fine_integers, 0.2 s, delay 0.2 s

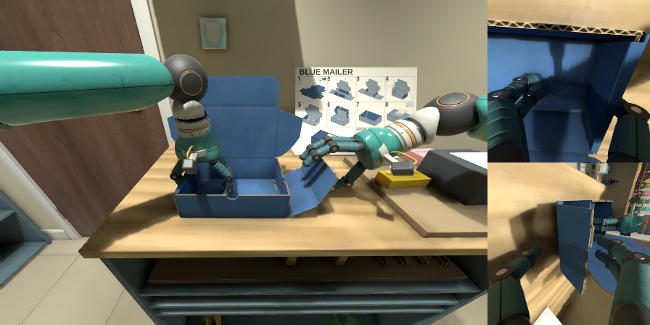R 491 -163 68, 5 82 -57, -5 57 82, 82, tips 0 -50 146, 12 49 146, -12 49 146. L 496 90 18, 3 -1 -100, 0 100 -1, 77, tips 0 49 145, 12 -50 146, -12 -41 146. Base. Head 0 31. Camera 197 0 277, 85 0 -52, 0 -100 0
49063,-16297,6833,-342,27236,14320,8235,0,-5019,14576,1152,4942,14638,-1151,4909,14627,49605,9048,1845,-36,31079,-213,7739,0,4918,14538,1151,-4991,14594,-1152,-4070,14617,0,0,0,-17,5491

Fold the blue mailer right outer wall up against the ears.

49035,-16065,6038,-277,27305,14340,8433,0,-5119,14476,1152,5059,14705,-1151,5074,14634,49476,8951,1205,-32,31086,33,6231,0,4202,14542,1152,-4490,14690,-1151,-4156,14626,1,-7,0,4,5483
